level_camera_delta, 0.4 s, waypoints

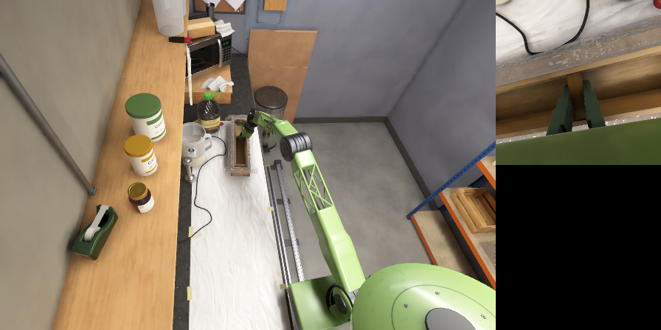R 54 1391 1250, -41 91 -1, -3 0 100, 17. Base. Camera 1443, 6 80 60, 100 -8 0

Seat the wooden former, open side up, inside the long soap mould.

R500506499500500500523 B500500500
